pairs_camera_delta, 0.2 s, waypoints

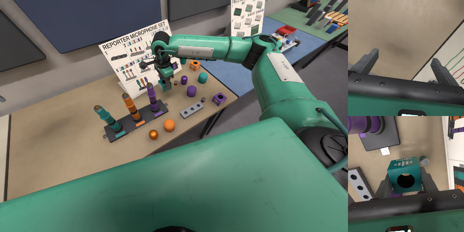R -50 -176 636, 0 50 87, -54 -73 42, 53. L -556 -12 319, 0 51 86, -58 70 -42, 110. Base. Camera 567, 0 -50 -86

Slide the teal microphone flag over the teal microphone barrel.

R: position x=-35 y=-11 z=-38 grip=-10 | base forward=+0 left=+0 turn_left=+0.0
